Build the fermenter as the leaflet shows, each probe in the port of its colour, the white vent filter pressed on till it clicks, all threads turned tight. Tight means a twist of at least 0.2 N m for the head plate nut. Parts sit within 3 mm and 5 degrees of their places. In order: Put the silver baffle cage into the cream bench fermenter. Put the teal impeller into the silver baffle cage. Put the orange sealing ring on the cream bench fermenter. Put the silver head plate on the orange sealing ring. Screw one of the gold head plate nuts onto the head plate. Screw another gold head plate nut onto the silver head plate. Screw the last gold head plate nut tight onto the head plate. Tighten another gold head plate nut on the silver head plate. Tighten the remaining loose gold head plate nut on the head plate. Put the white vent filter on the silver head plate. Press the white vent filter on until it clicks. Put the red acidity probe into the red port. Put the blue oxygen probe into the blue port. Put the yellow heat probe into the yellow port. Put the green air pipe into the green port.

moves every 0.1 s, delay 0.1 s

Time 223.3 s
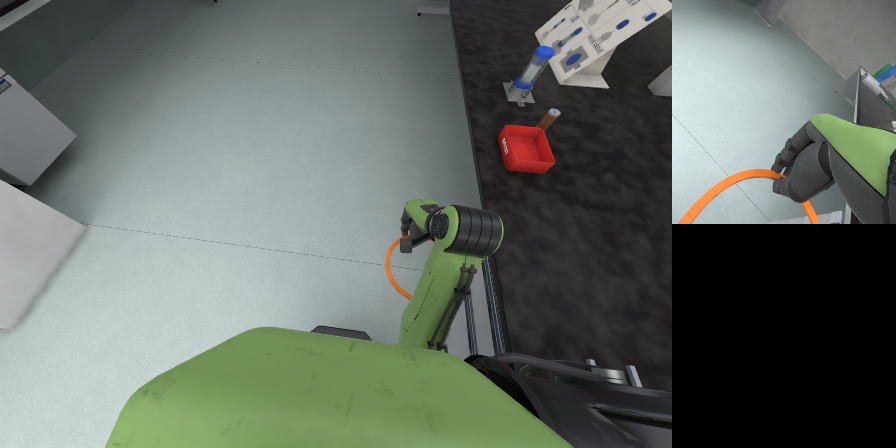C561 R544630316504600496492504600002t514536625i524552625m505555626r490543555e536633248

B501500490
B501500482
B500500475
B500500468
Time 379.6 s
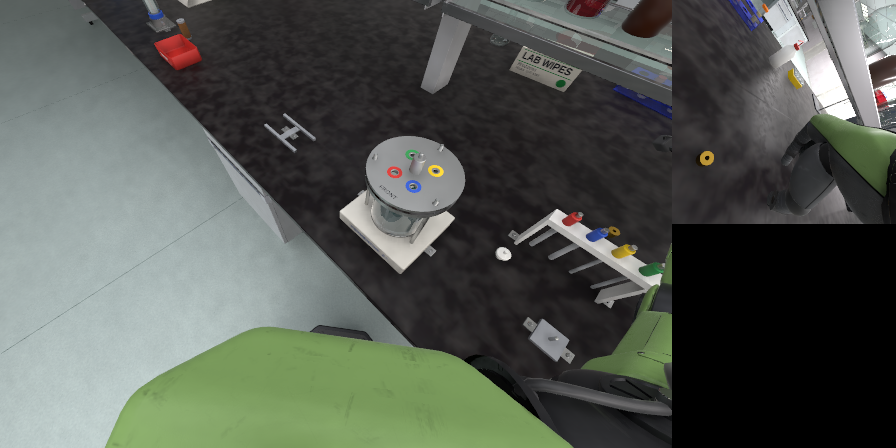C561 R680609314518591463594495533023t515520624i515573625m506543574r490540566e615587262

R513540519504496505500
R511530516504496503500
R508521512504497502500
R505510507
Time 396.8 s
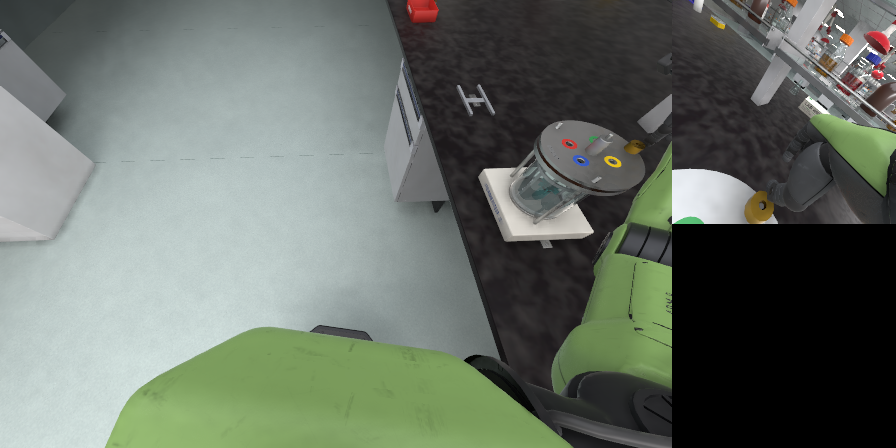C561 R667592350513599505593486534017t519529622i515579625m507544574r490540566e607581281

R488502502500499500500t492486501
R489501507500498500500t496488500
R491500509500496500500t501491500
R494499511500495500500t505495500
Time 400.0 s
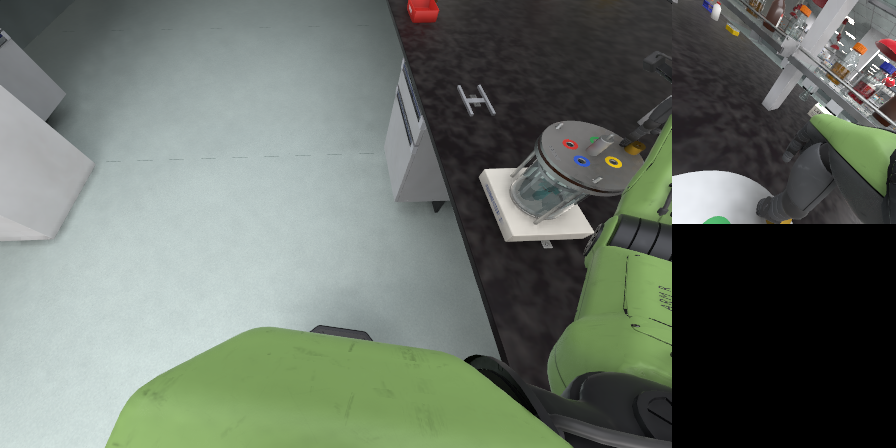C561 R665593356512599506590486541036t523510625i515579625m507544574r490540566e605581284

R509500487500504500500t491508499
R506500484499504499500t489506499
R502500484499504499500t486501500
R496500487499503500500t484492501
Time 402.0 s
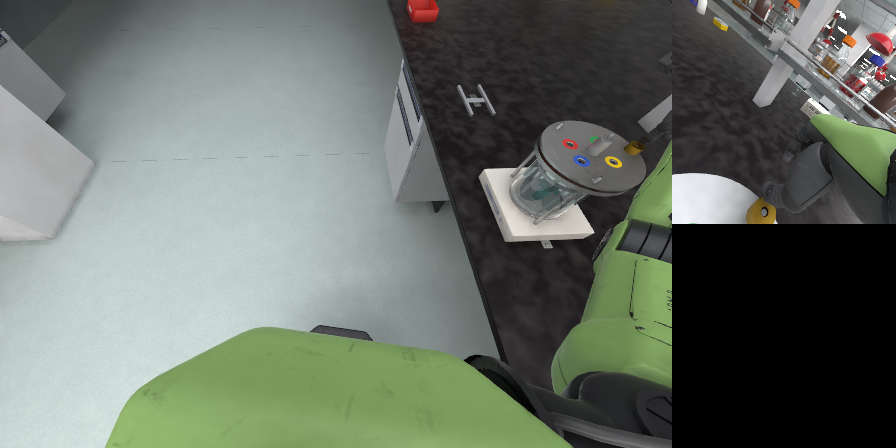C561 R668592351513599506593486535020t523526623i515579625m507544574r490540566e606580282

R488502495t490485501
R486501501t495487500
R487500505500498500500t498492500
R489500507500497500500t501495500
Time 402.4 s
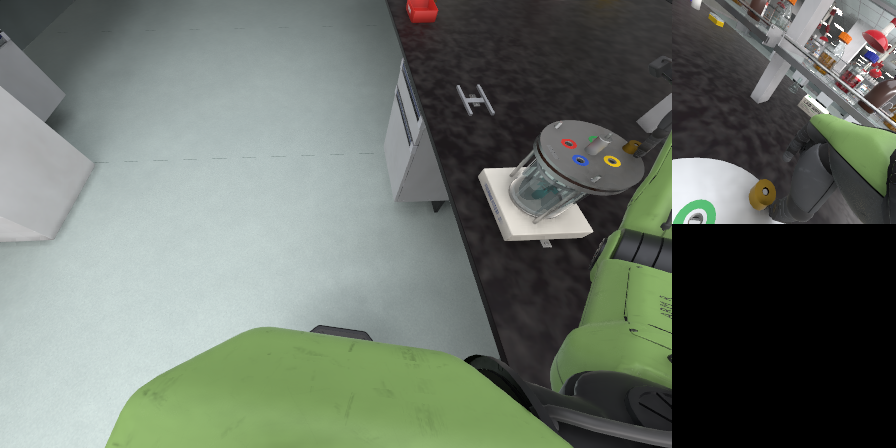C561 R664593349513599505593486534035t509511624i515579625m507544574r490540566e607583279

R488499504t503499500
R487497499t505504500
R491491497t504505500
R497484498
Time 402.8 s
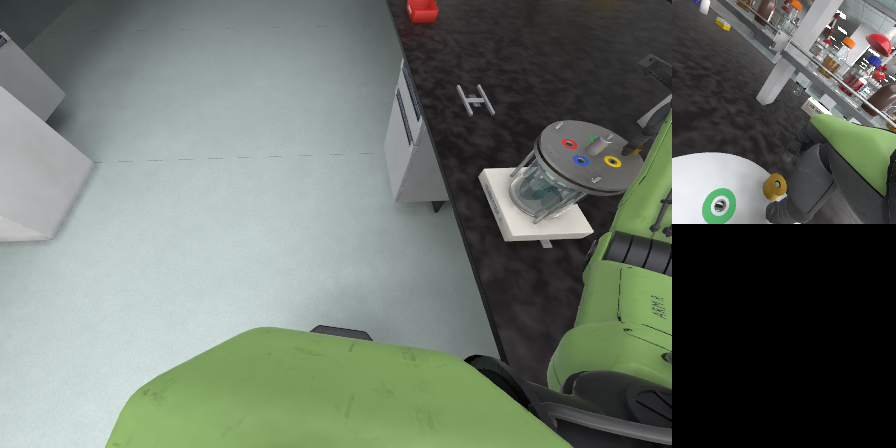C561 R659592350513599505592486536036t513511624i515579625m507544574r490540566e606585280

R500473499500498500500
R500467500500497500500
R500475500
hold
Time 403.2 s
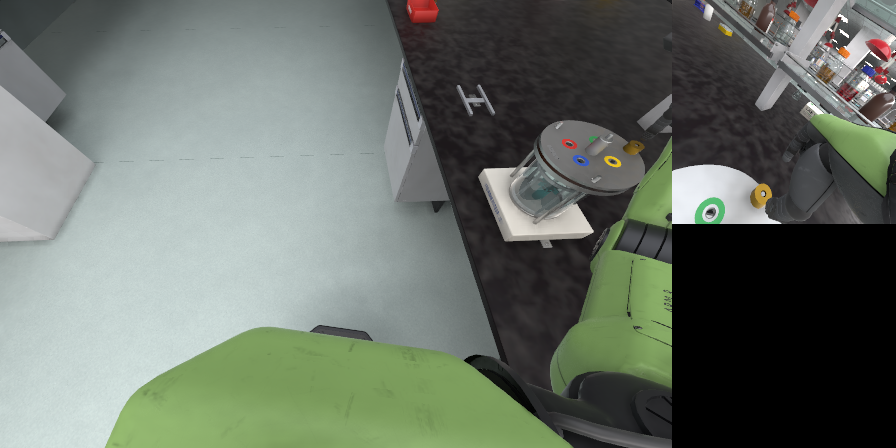C561 R659581350513599506591486538033t514513624i515579625m507544574r490540566e606581282

hold
hold
hold
R499499500 B501500499
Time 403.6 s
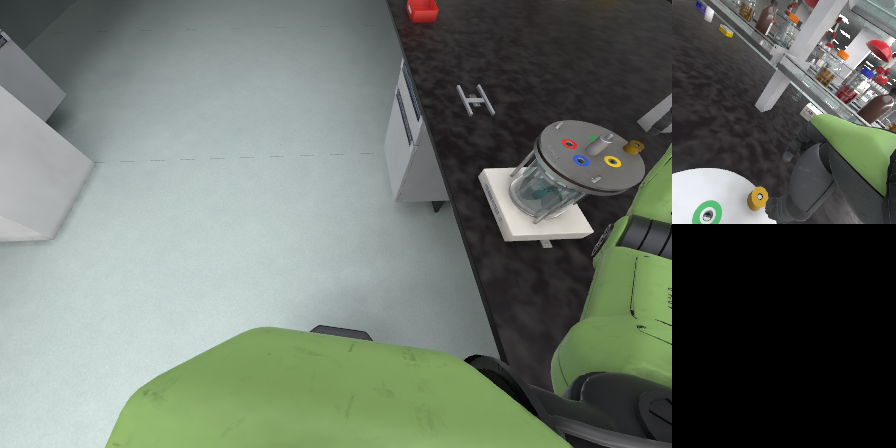C561 R659581350513599506591486539033t514513624i515579625m507544574r490540566e606579283

B506500492
B515500479
R501501501 B526499462
R502502501 B536498448
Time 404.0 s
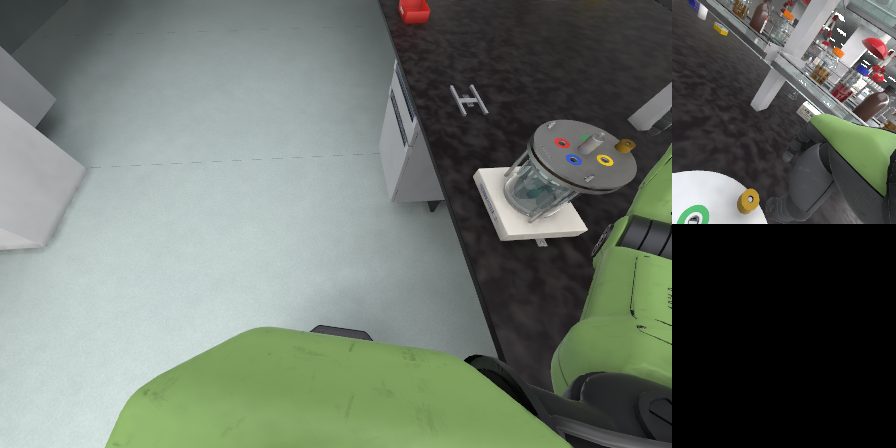C561 R659580350513599506591486539033t514513624i515579625m507544574r490540566e606580284

B545497437
B551497430
R501500500 B554496426
B554496424
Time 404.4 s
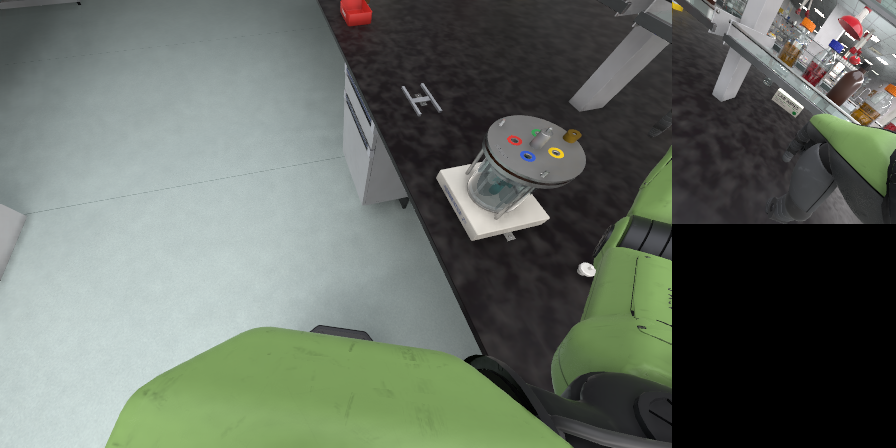C561 R659580350513599505591486538033t514513624i515579625m507544574r490540566e605579283

R501500499 B553496426
B549497433
R499500500500500500500 B542498442
B533498454
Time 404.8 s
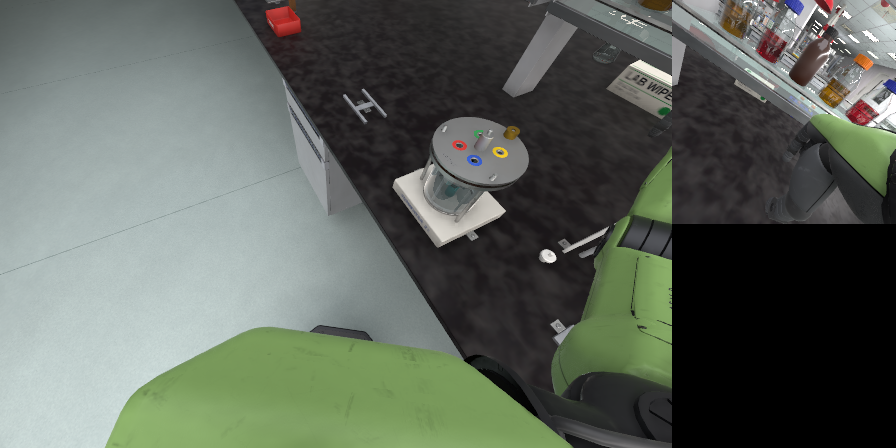C561 R660581350513599505591486538033t514513624i515579625m507544574r490540566e605579282

B523499467
R499498498 B512499483
B503500492
R497499500 B499500491
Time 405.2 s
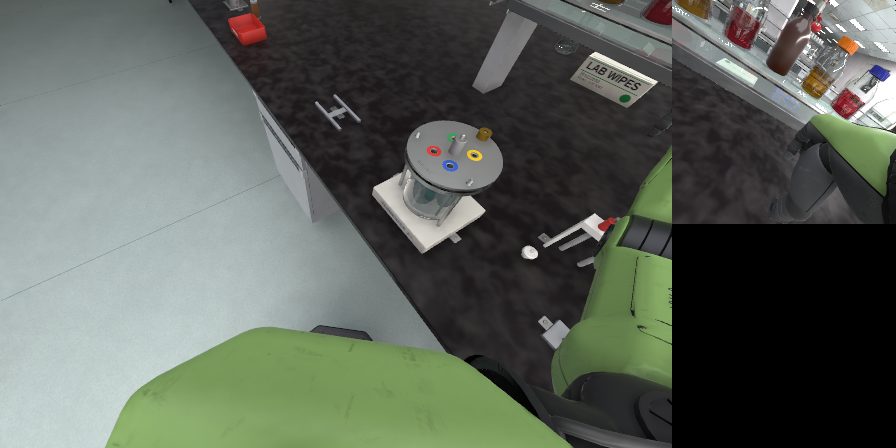C561 R659581350513599505591486539033t514513624i515579625m507544574r490540566e606579282

R498499499500500500500 B499500489
hold
hold
hold
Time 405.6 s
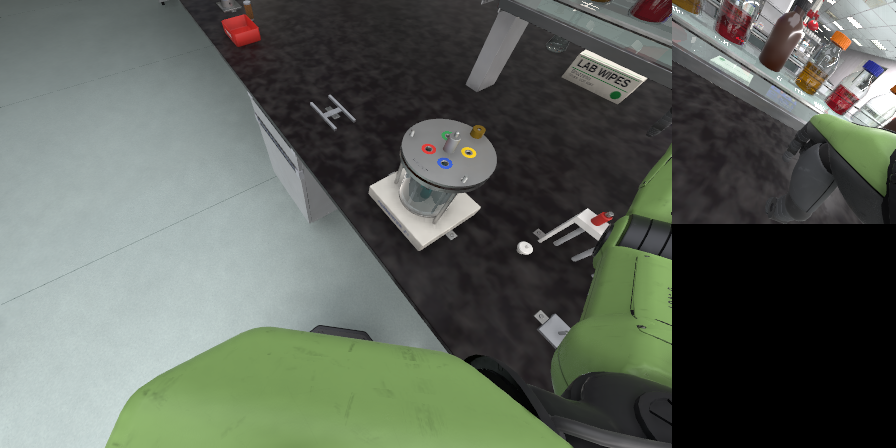C561 R659581350513599506591486539033t514513624i515579625m507544574r490540566e606579283

hold
hold
hold
hold
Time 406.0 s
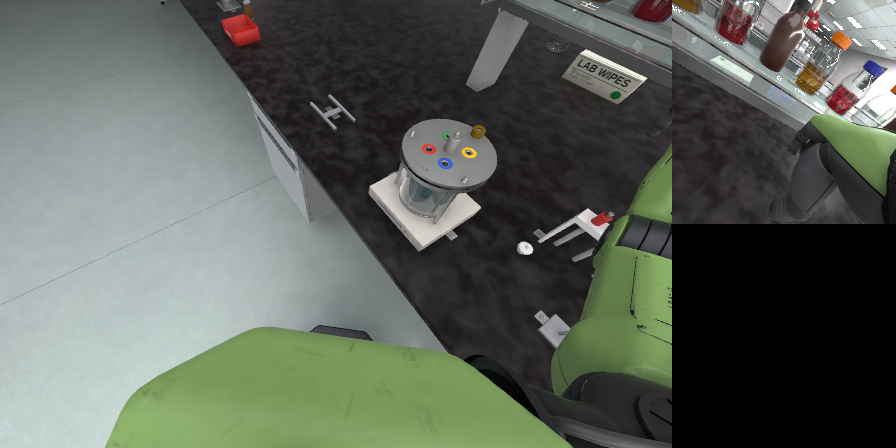C561 R659581350513599506591486539033t514513624i515579625m507544574r490540566e606579283

hold
R503506496499502501500t501501500i500499500
R508514491499505501500t501505500i500495500
R513525485498508502500
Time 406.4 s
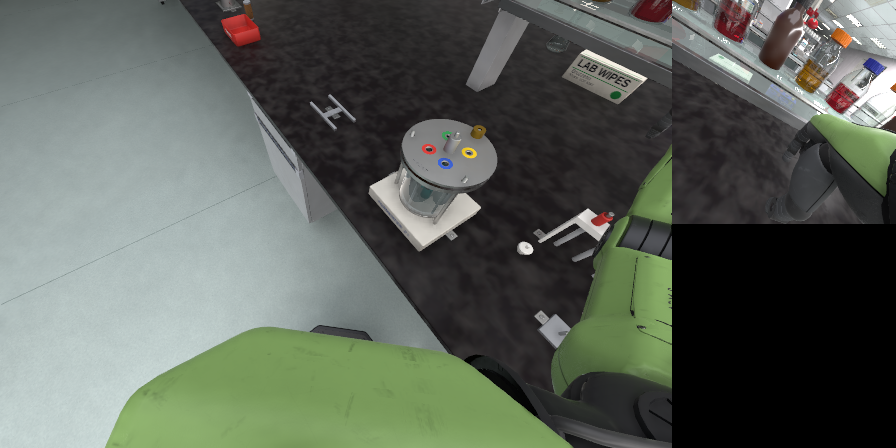C561 R660582349512599504592487537032t515514624i515579625m507544574r490540566e607580283

R516532481497511503500i500495500
R519538476496513504500t500499500i499500500
R520541473496514503500t500504500i500496499m500500499r500500499
R520543471496514503500t500502500i500499500m499500500r500501500
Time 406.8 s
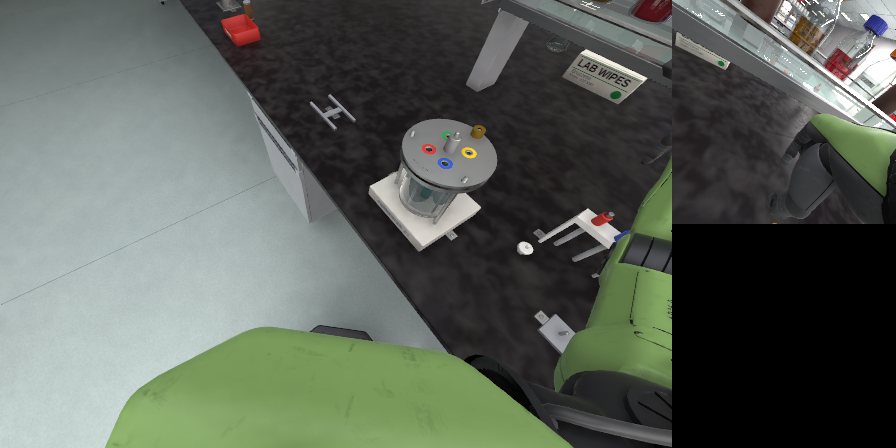C561 R667596341508600499597493522027t515517624i515574625m507544574r490540566e608583278

R519544470495515503500t500503500i500497500
R518544469495515503500t500507499i501493499m500500498r500500498
R516543468496514503500t500501500i500499500m500500501r500499500
R514539469496513502500i500502500m500500501
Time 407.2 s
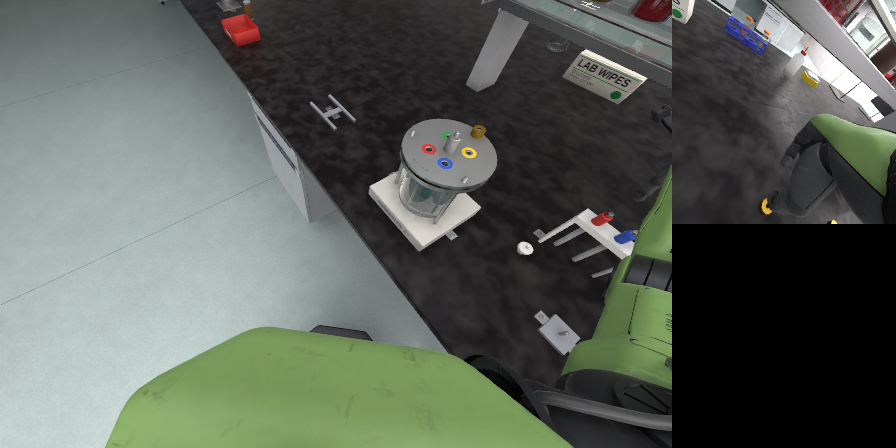C561 R674614328502600491600498502019t515523624i516569625m506543573r490541565e610586271

R512535472496511502500t500497501i499505501
R509527477497509501500
R506519484498507500500
R503510491499504500500
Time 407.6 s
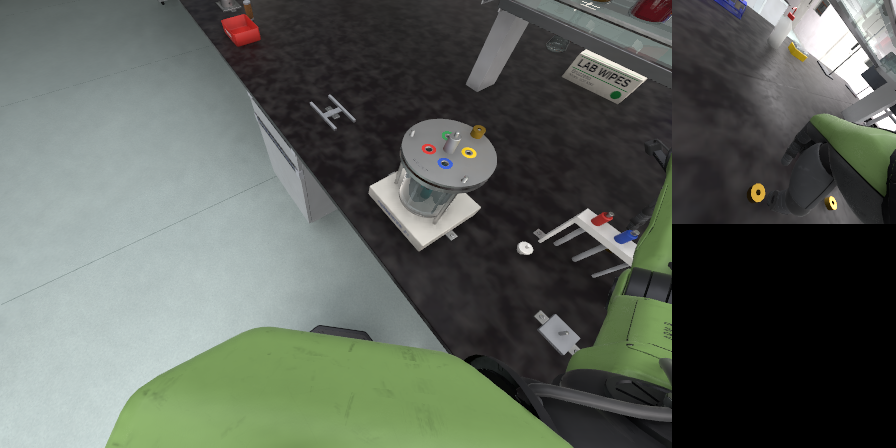C561 R678627318498599487599500487023t515520624i515573625m506543574r490540566e611589267

R500503496
hold
hold
R499509500
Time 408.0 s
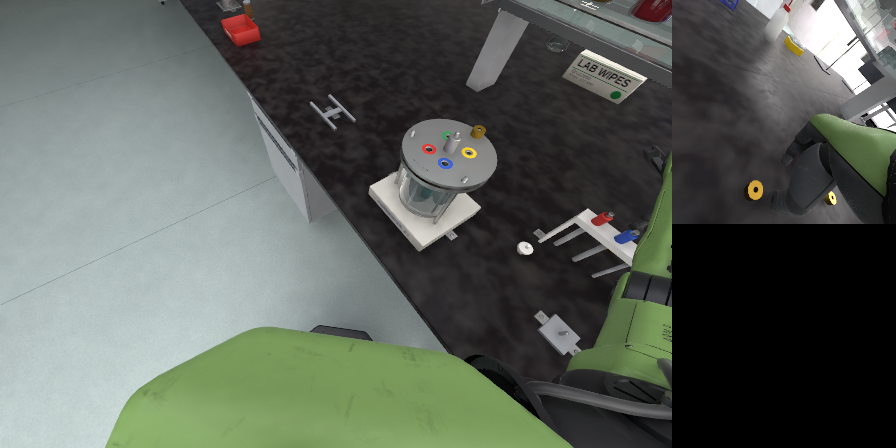C561 R679629316498599486599500485023t515520624i515574625m506543574r490540566e611589266

R499519499
R498526499500499500500
R499526499500498500500
R499524500500497500500
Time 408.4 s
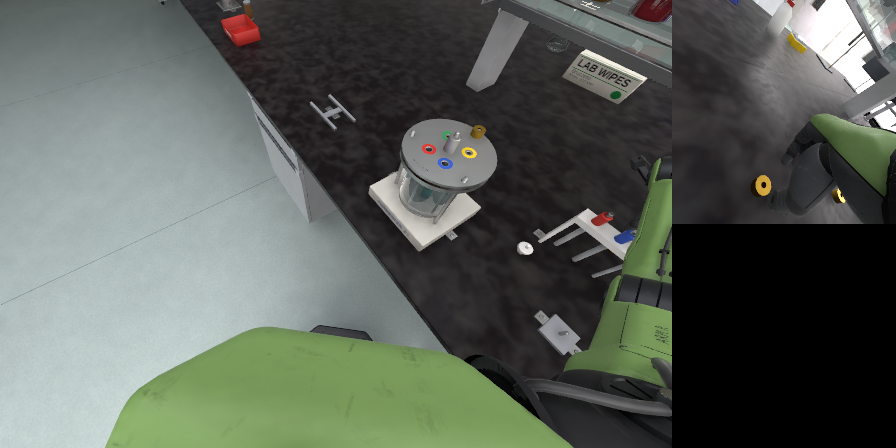C561 R679636316498599486599500486023t515520624i515574625m506543574r490540566e610591266

R499522500500497500500
R499517501500497500500
R499514500500498500500
R500508500
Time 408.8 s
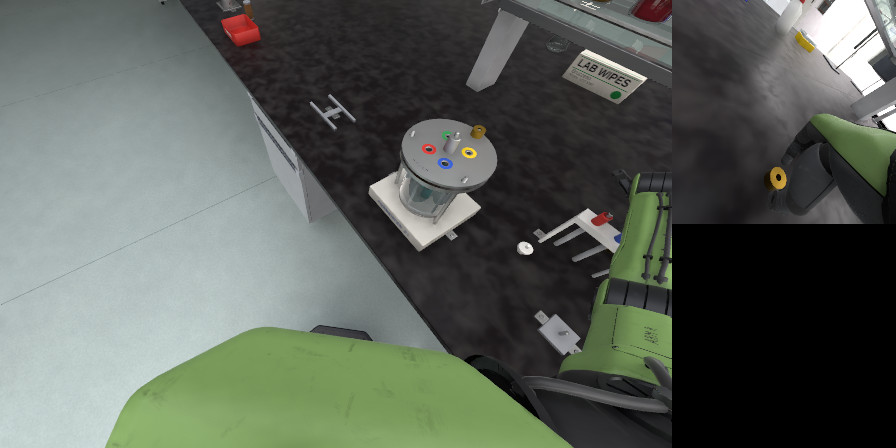C561 R678645316498599486599500490023t515520624i515574625m506543574r490540566e609594266

hold
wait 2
Rt500506500i500495500
hold
Rt500506500i500494500
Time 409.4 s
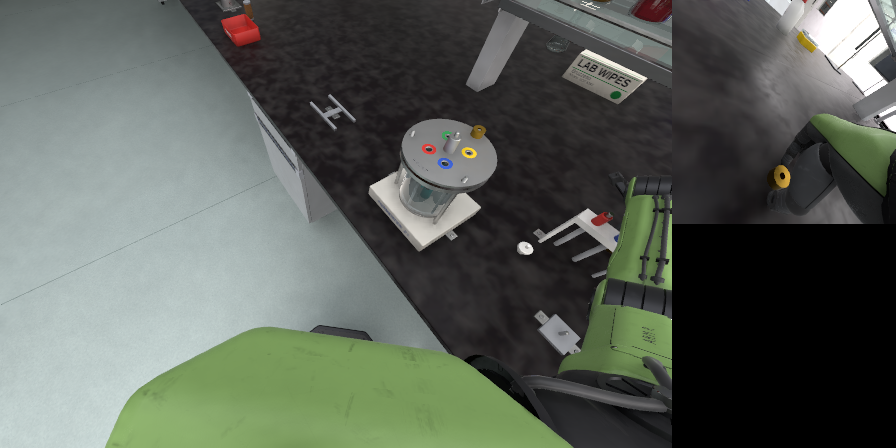C561 R678646315498599486600500490022t515521624i515573626m506543574r490540566e608595265

Rt500505500i500494500
Rt500504500i500494500
Rt500504500i500494500
Rt500502499i500497499
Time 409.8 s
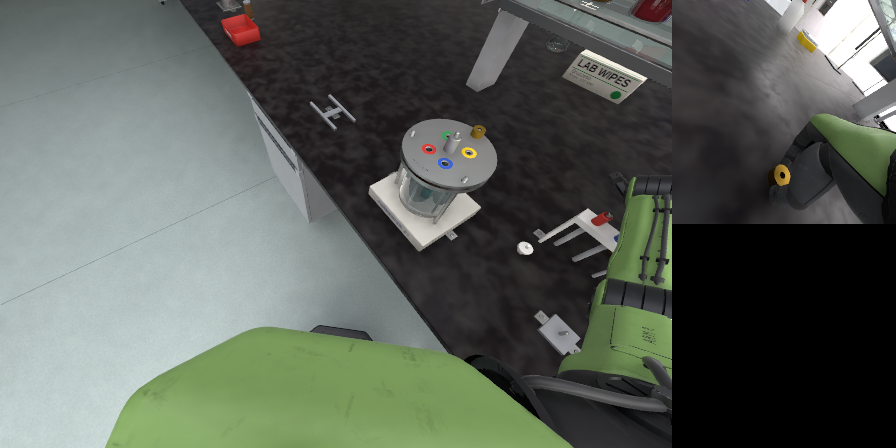C561 R678646315498599486600500490012t515528625i515566626m506543574r490540566e608595265

Rt500507498i501492498m500500498r500501499
Rt501512497i502488496m500500497r500500497
Rt501513496i502487496
Rt501514496i502487496m500500497r500500497
Rm500500497r500500497
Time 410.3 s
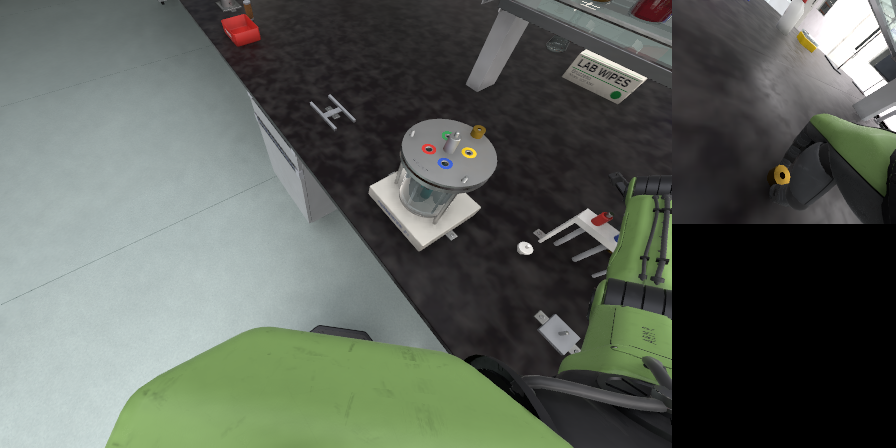C561 R678646315498599486600500490011t515528624i516564625m506543572r490540563e608595265

R499497501m500500497
R499491501m500500497r500500497
R500484501500502499500
R500478501500503500500m500500497r500501497
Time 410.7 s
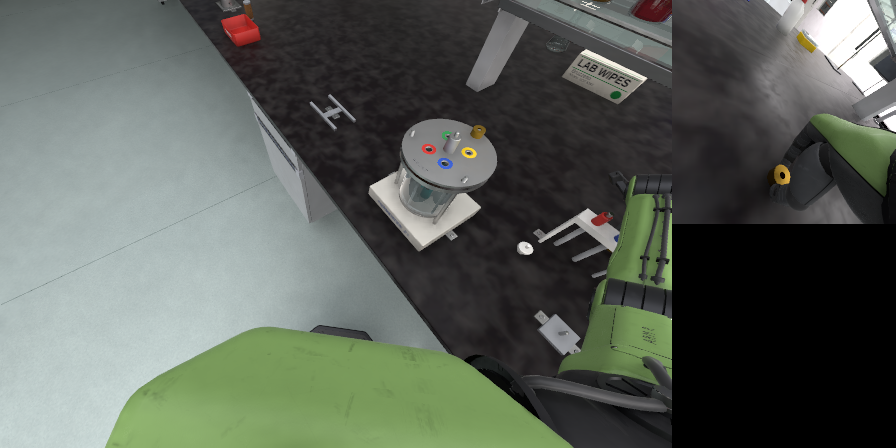C561 R678645316498599486600500490010t515529624i516564625m506544568r490540560e608594265

R500475500500503500500
R500475500500503500500m500500497r500501498
R500482500
R499491500
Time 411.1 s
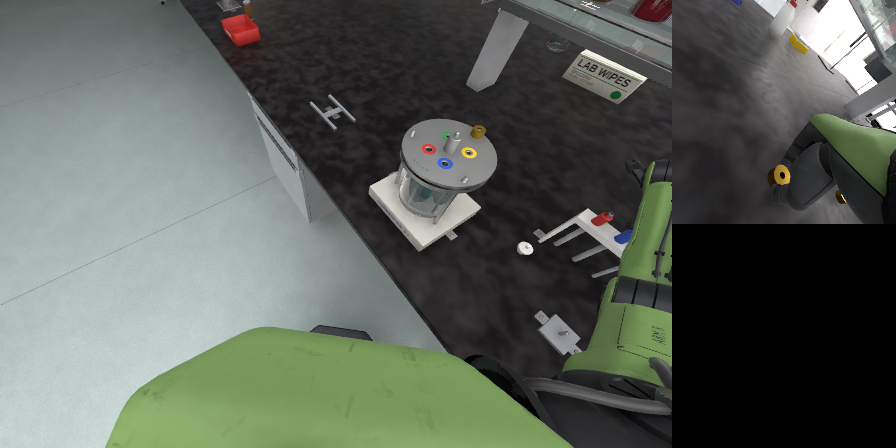C561 R678636316498599486599500486010t515529624i516564625m506544565r490541557e610592266

Rm500501498r500501499
hold
hold
hold
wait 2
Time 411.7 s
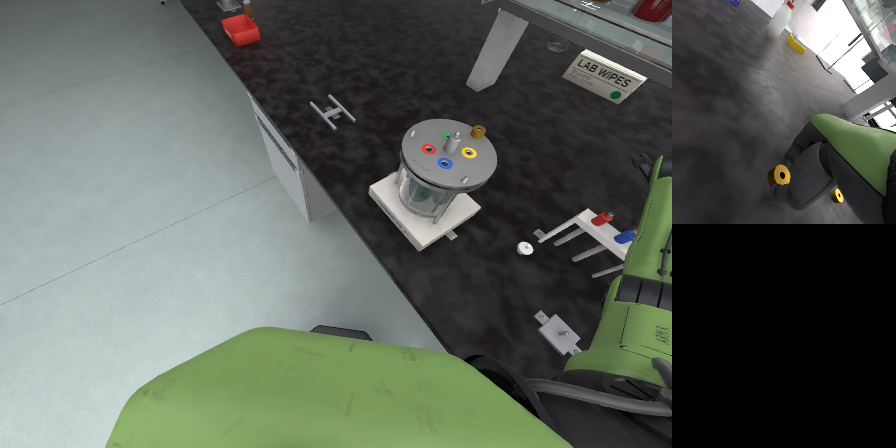C561 R678633316498599486599500485011t515529624i516564625m506545563r490542556e610591266

hold
R500492504500498500500
R500482509500495500500
R499469515500491499500
R498461520500488499500
R497453524501485499500
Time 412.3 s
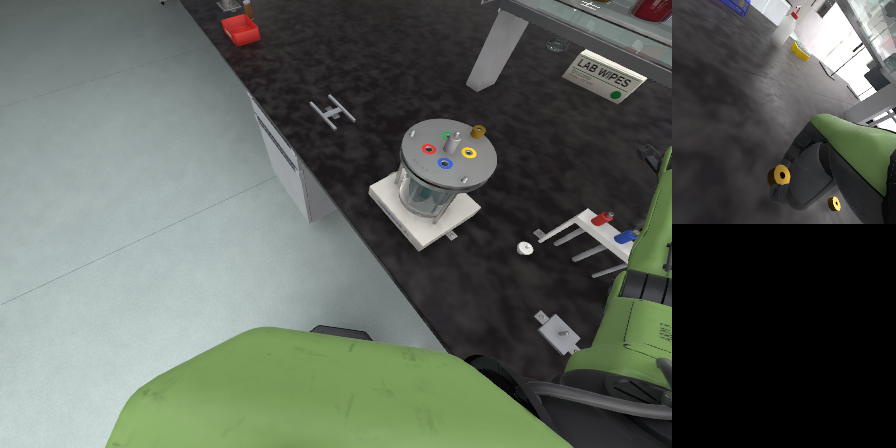C561 R678627319499599486600500492011t515529624i516564625m506545563r490542556e611589267

R496449525501484499500
R494448526501483498500
R492449526501483498500
R490454525501484498500
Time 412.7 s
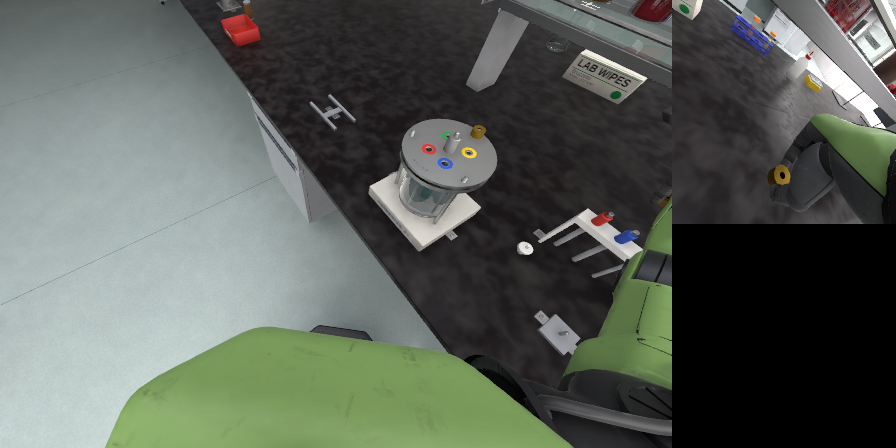C561 R677607329504599487599498514011t515529624i516564625m506545563r490542556e611583272

R488460523501485498500
R488471520501488499500
R490480515501492500500
R494490508501496500500
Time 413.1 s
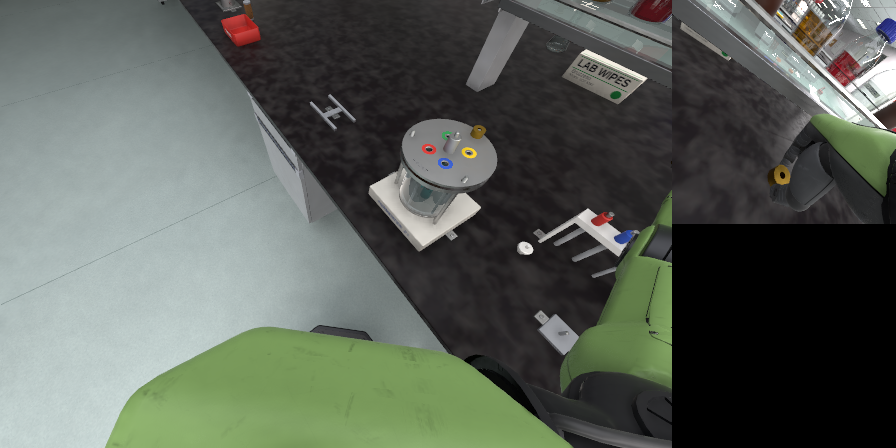C561 R673591338509599490594495534011t515529624i516564625m506545563r490542556e610577279

hold
hold
hold
B498500503
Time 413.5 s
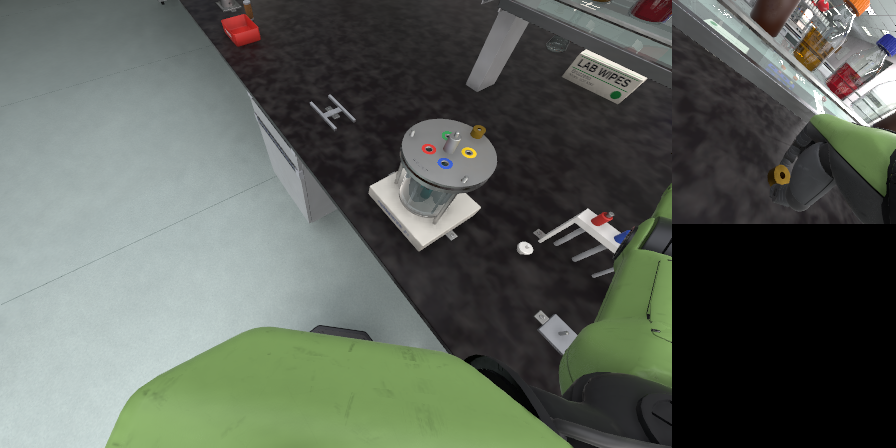C561 R671589341509599491592495538011t515529624i516564625m506545563r490542556e610576280

B491500513
B481500529
R498498499500499500500t502513497r500501500 B471499545
R497497499 B462498558
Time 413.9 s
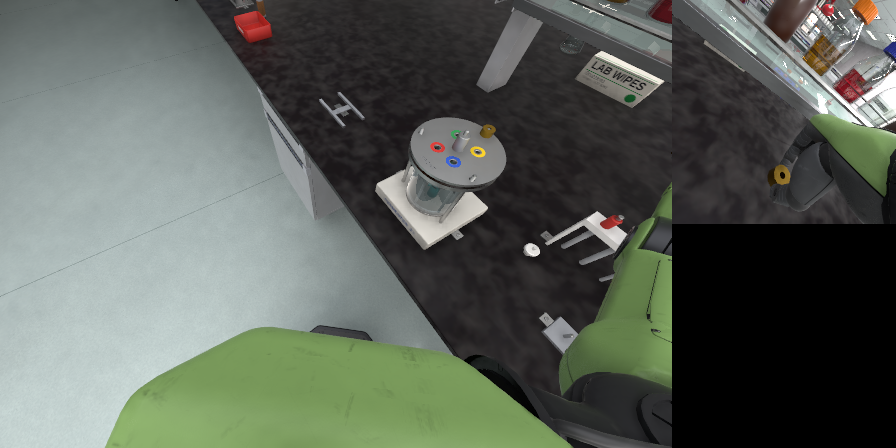C561 R671589340509599491593495538011t515529624i516564625m506545563r490542556e610576279

R497498500 B456497567
B451497573
R500500500 B449496576
B449496576
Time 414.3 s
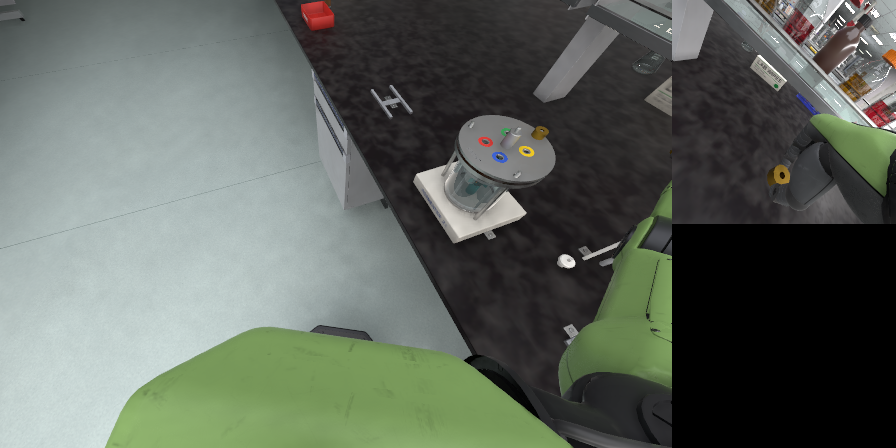C561 R671589341509599491592495538011t516528624i516564625m506545563r490543556e611576280

B452497573
B457497565
R501500500 B463498556
B471498543
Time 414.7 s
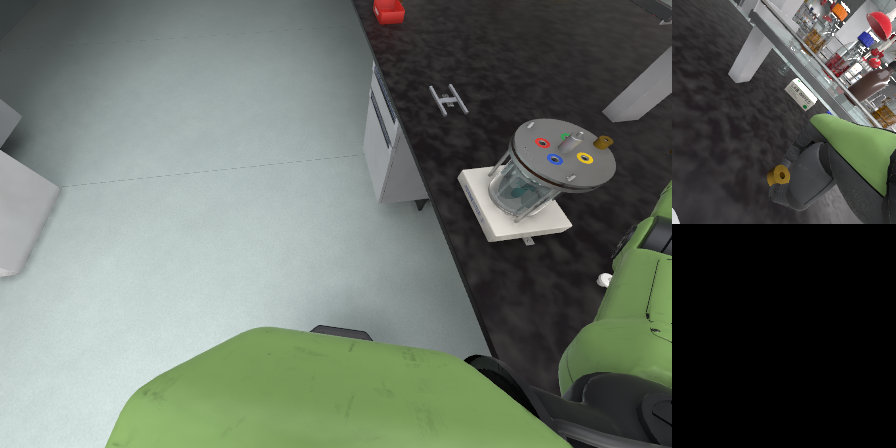C561 R671588341509599491592495538011t516528624i516564625m506545563r490543556e611576280

R501500500 B481499527
R501500500 B491499513
R502501500
hold
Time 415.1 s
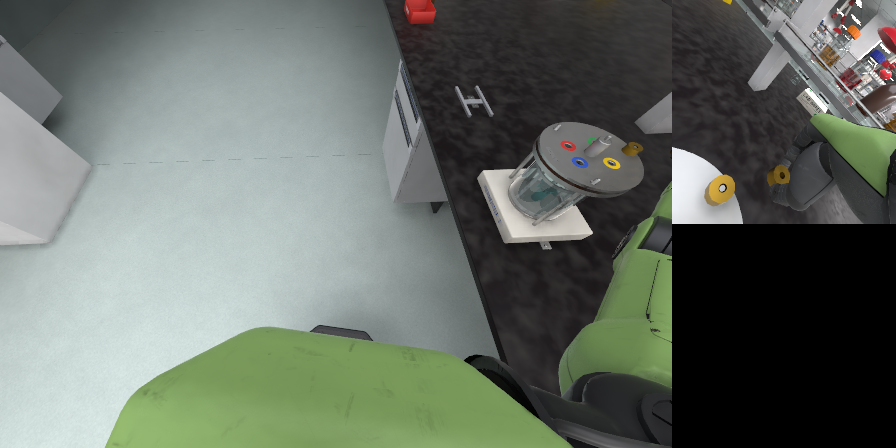C561 R671588341510599491592495538011t516528624i516564625m506545563r490543556e610576281

hold
hold
hold
hold
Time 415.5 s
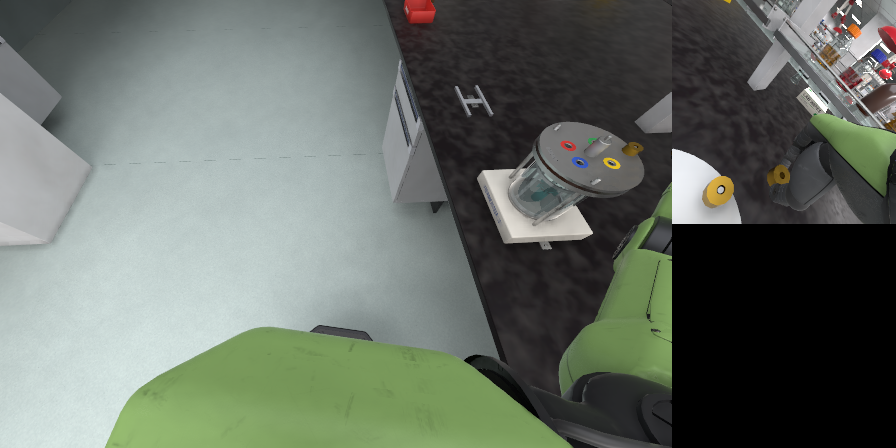C561 R671589341509599491592495538011t516528624i516564625m506545563r490543556e610576280

hold
R494496504500498500500 B500500500
R488492508499495500500
R480488513499492500500
